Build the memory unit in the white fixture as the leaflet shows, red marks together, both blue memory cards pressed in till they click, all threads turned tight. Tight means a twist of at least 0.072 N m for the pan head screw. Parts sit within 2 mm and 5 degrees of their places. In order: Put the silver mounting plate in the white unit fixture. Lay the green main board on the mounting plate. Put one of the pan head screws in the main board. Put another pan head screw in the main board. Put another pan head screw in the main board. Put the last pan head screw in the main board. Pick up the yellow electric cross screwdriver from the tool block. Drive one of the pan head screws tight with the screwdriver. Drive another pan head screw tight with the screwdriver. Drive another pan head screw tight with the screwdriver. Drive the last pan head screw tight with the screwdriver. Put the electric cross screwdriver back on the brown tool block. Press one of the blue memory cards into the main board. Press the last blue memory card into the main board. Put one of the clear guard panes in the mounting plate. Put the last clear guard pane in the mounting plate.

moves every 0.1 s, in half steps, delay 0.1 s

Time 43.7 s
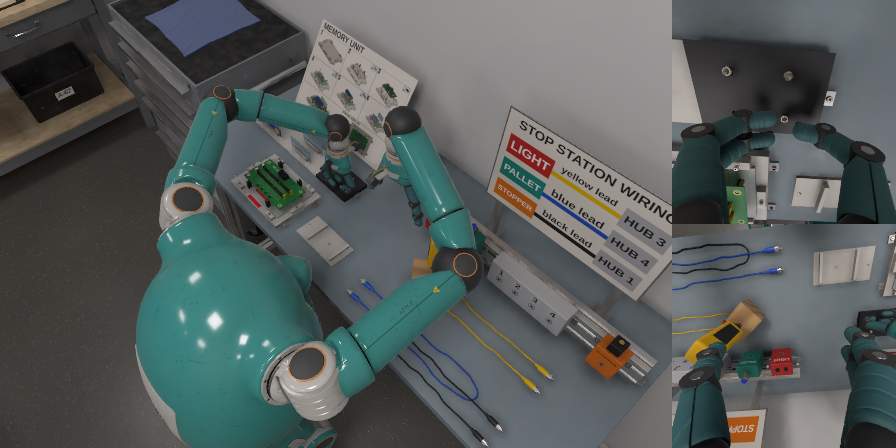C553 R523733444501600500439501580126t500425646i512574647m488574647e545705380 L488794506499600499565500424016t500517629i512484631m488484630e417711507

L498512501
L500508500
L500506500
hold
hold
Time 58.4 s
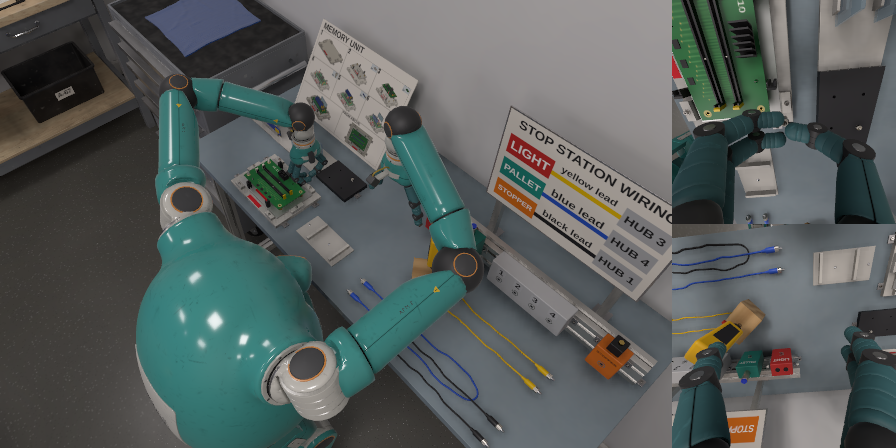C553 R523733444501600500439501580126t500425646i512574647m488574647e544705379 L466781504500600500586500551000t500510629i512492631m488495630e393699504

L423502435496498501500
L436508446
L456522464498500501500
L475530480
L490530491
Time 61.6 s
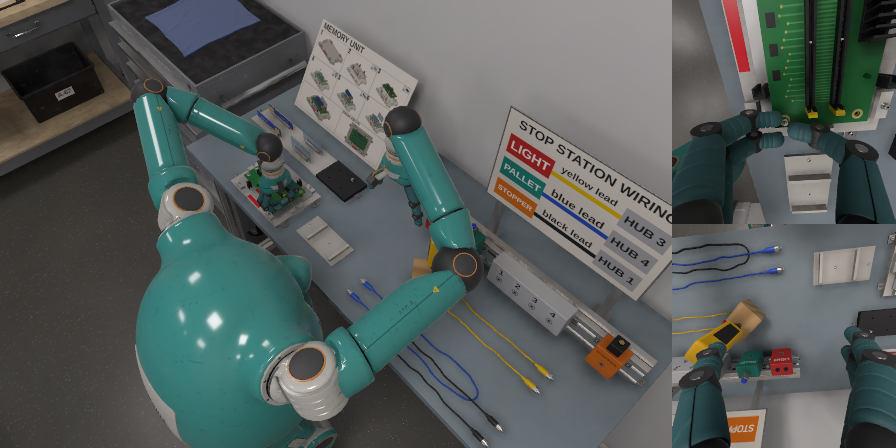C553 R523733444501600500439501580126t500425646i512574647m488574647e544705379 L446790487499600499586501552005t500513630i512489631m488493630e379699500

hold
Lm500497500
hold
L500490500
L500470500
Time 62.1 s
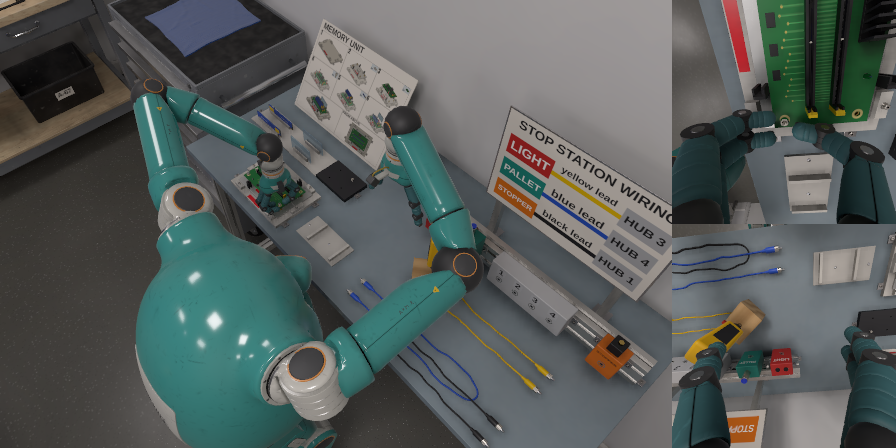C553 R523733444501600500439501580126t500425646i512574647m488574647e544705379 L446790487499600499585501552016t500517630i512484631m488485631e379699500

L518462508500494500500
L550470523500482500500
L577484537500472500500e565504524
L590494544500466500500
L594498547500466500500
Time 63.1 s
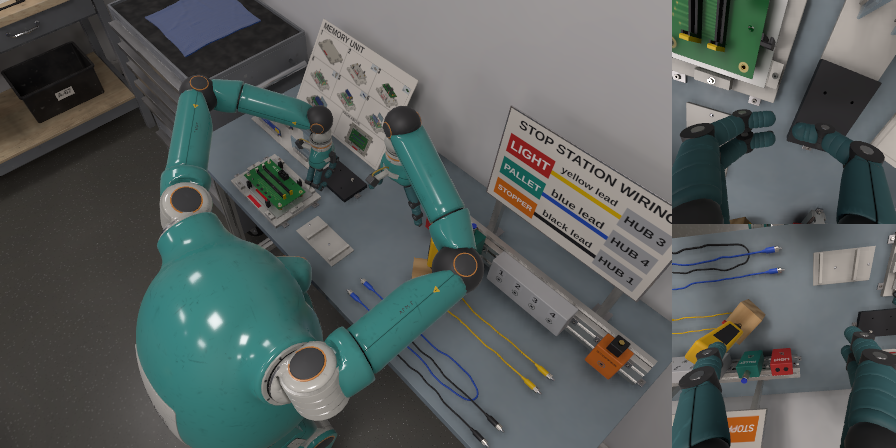C553 R523733444501600500439501580126t500425646i512574647m488574647e545705380 L480783504499600499554501584016t500517630i512484631m488484630e409703506

L580516540502470499500
L557540529500478500500
L536546520501486497500
L514540509
L503528503502498499500
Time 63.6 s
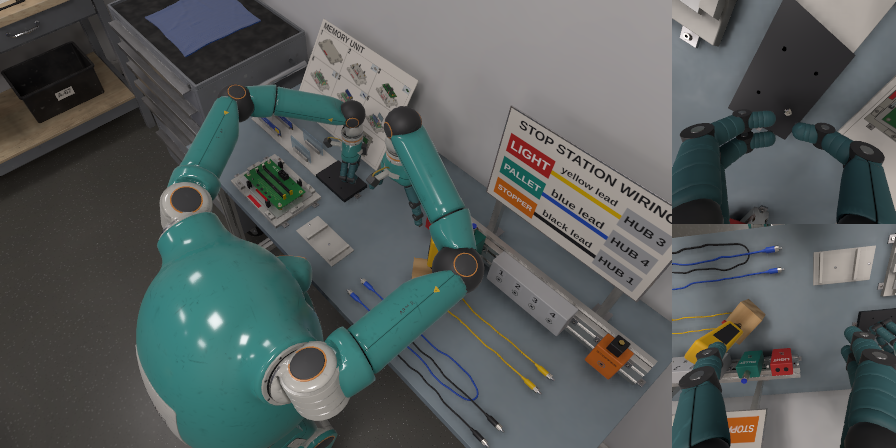C553 R523733444501600500439501580126t500425646i512574647m488574647e545705380 L499790513499600499533501594016t500517630i512484631m488484630e428710505

L499516503
hold
L500502500
hold
hold
hold
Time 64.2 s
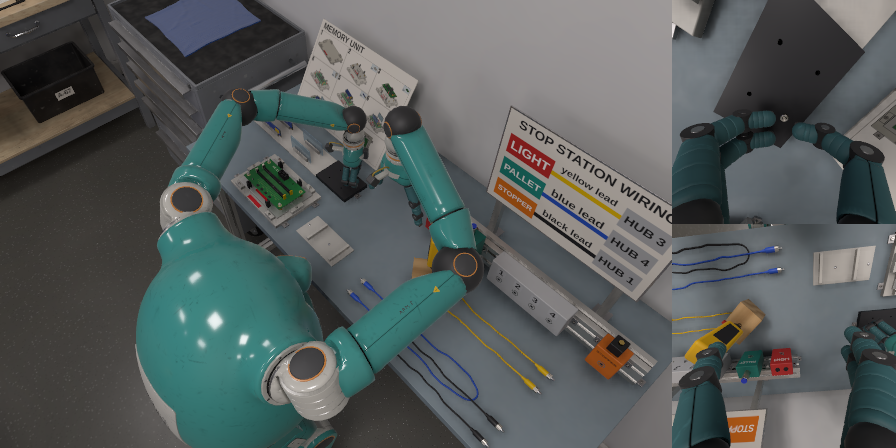C553 R523733444501600500439501580126t500425646i512574647m488574647e545705380 L499794513499600500532501595016t500517630i512484631m488484630e429712505

hold
L500506500
L499510498
L499512498
L500510500
hold
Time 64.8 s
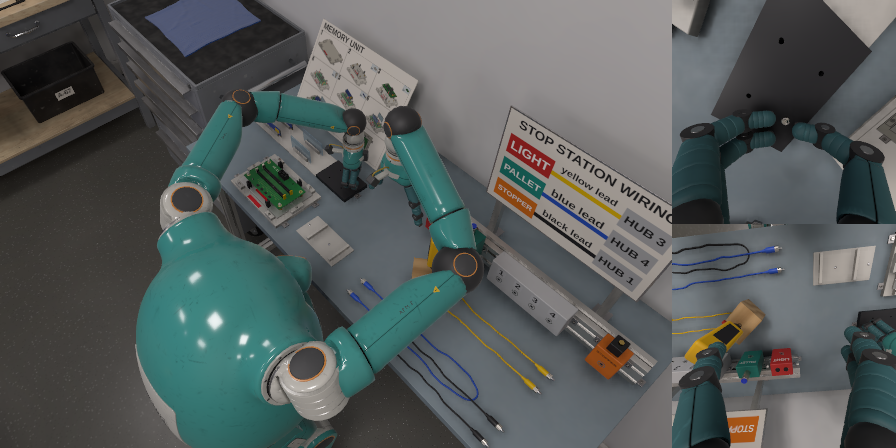C553 R523733444501600500439501580126t500425646i512574647m488574647e545705380 L499796513499600500532501595016t500517630i512484631m488484630e429712505

hold
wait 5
Lt500494500i500506499m500505500
hold
Lm500505500
Lt500496500i500505500m500505500
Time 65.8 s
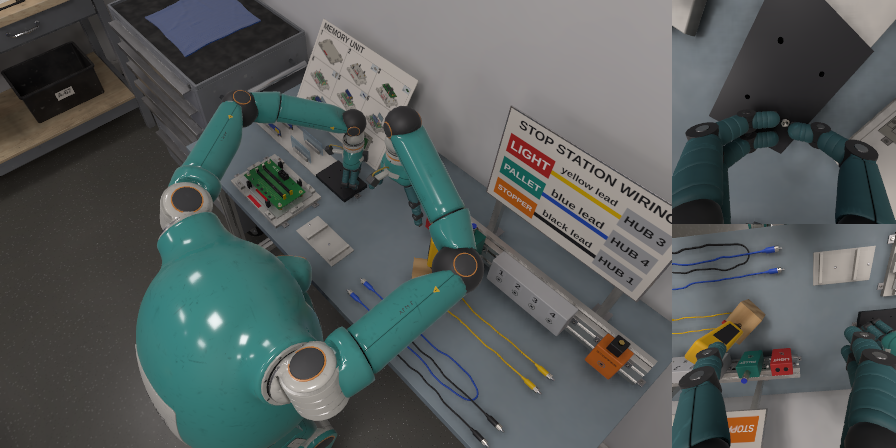C553 R523733444501600500439501580126t500425646i512574647m488574647e545705380 L499796513499600500532501595007t500512630i512488630m488488631e429713504

Li500505500m500505500
Lt500496500i500505500m500505500
Lt500500499i500501500m500500499
Lt500499498i500501499m500500499
Lt500497497i500503498m500501499
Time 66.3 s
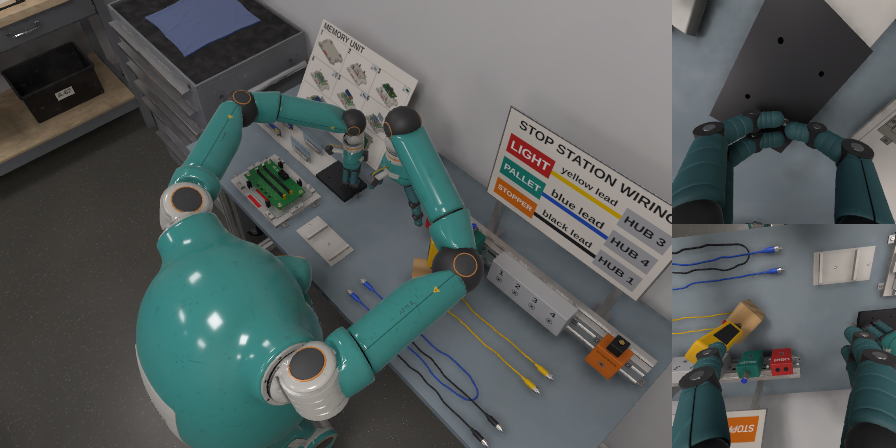C553 R523733444501600500439501580126t500425646i512574647m488574647e545705380 L499796513499600500532501595001t500510630i512492631m488493630e429713504

L500502500t500495497m500503499
Lt500498499i500502499m500501500
Lt500498499i500503499m500501500
L500498500
L500490500
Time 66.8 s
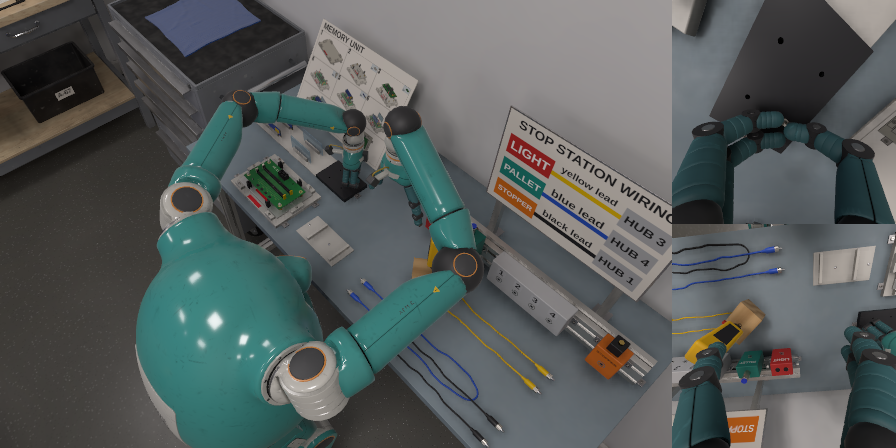C553 R523733444501600500439501580126t500425646i512574647m488574647e545705380 L499796513499600500532501595000t500509629i512491631m488495629e429713505

L500476500
L500460500
L497446499i500504498
L490438497
L470446488
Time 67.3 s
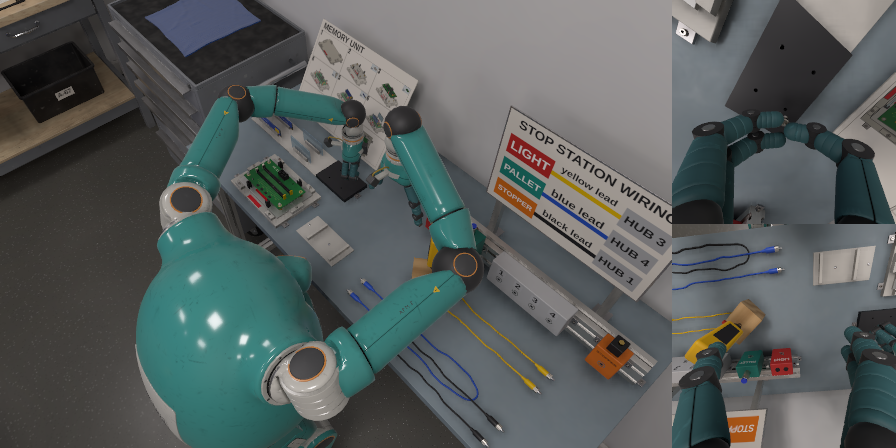C553 R523733444501600500439501580126t500425646i512574647m488574647e545705380 L499786513500600500532500595000t500509629i512491631m488495629e427709505

L435470476498500501500
L408490467
L398498465
L399500462e406476496
L401502461e408474489
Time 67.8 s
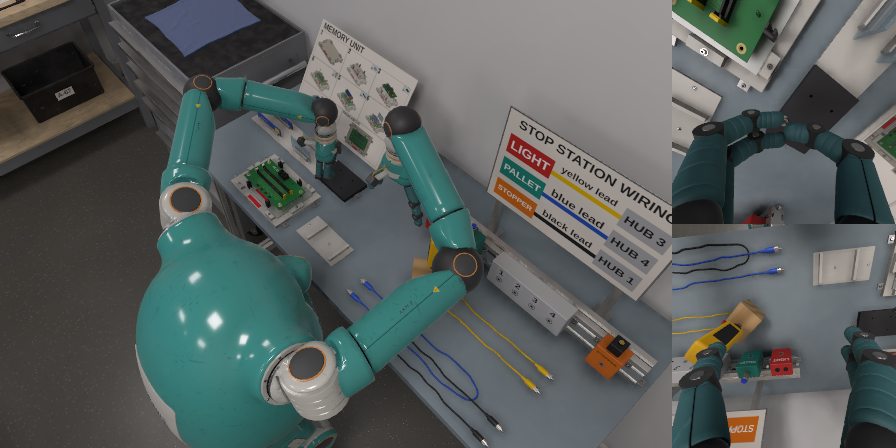C553 R523733444501600500439501580126t500425646i512574647m488574647e545705380 L478780506500600500532500595000t500509629i512491631m488495629e409702506

L414510467
L436522478
L463532487t500498500i500505497
L485530495
L497524499
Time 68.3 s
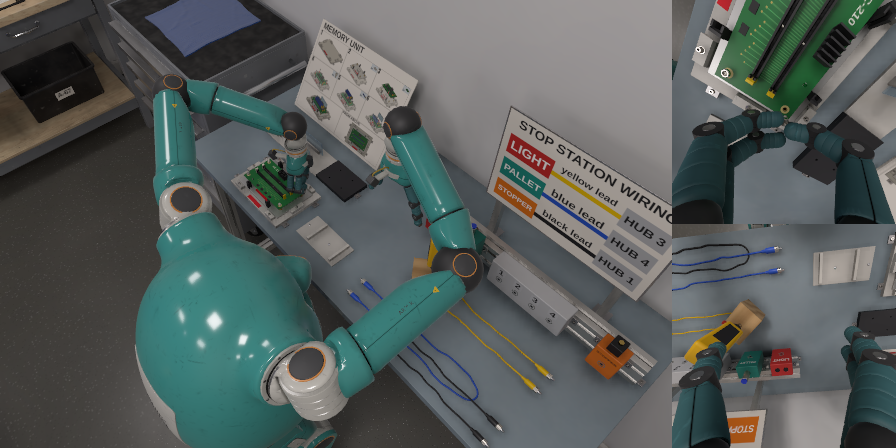C553 R523734444501600500439501580126t500425646i512574647m488574647e544705379 L461785500499600499532501595000t500509629i512492631m488495629e391699504

L500514500
hold
hold
hold
hold
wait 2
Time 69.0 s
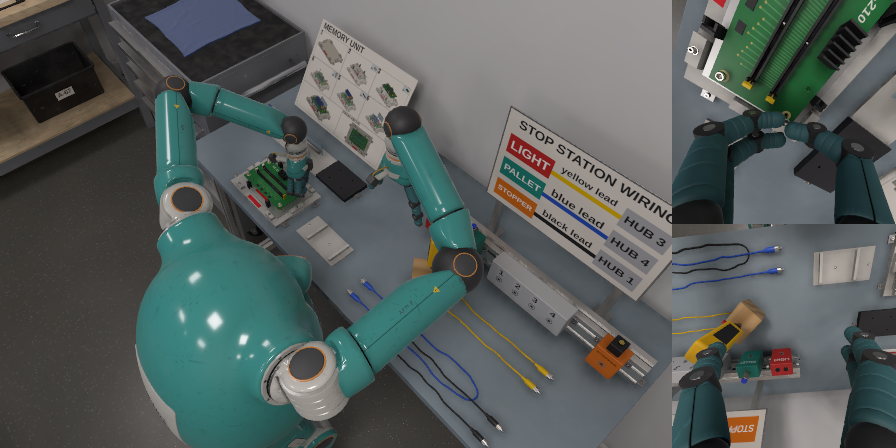C553 R523733444501600500439501580126t500425646i512574647m488574647e544705379 L461788500499600499532501595000t500509630i512493630m488495629e392700504

L501502502
L502504506
L502506506
L501508502
L500510500
L500508500
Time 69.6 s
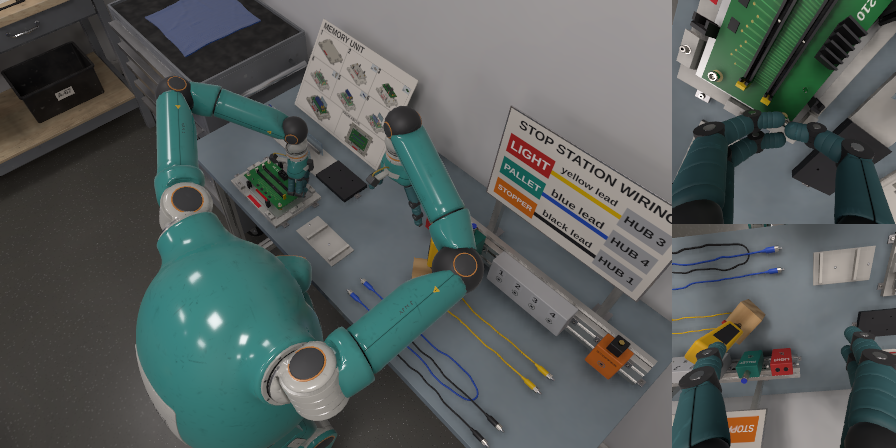C553 R523733444501600500439501580126t500425646i512574647m488574647e544705379 L461789500499600499532501595000t500509630i512493630m488495629e392701504

L500506500
hold
hold
hold
hold
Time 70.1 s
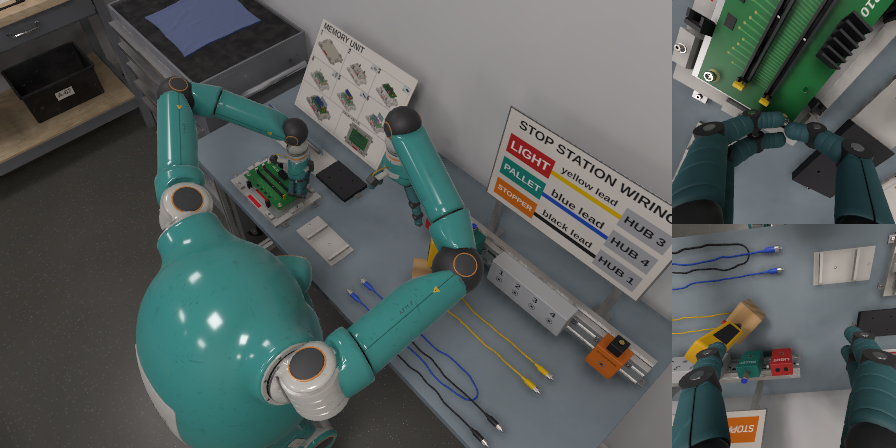C553 R523733444501600500439501580126t500425646i512574647m488574647e545705379 L461790500499600499532501595000t500509630i512492630m488495629e393702505

hold
hold
Lt500498499i500502499
Lt500499500i500501500
Lt500502500i500498500m500498500
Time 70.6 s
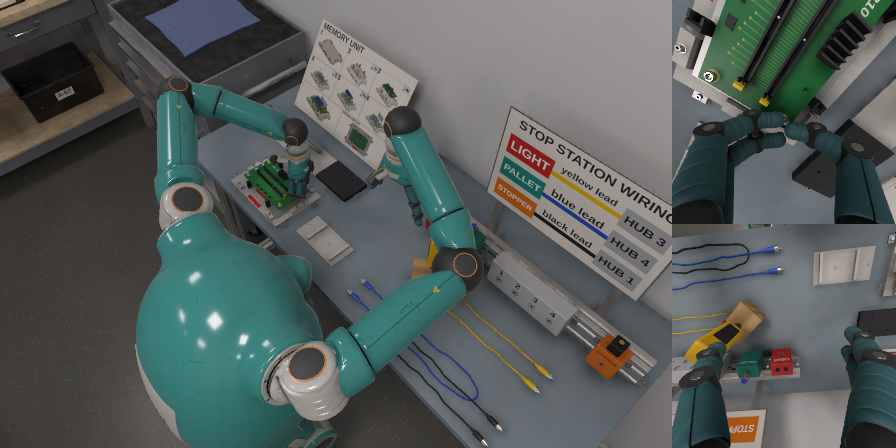C553 R523733444501600500439501580126t500425646i512574647m488574647e544705379 L461790500499600499532501595000t500509630i512491631m488495629e393702505

Lt500504500i500498499m500497500
Lt500505500i500497499m500495500
Lt500507500i500494499m500492501
Li500493499m500492501
Lt500503499i500495499
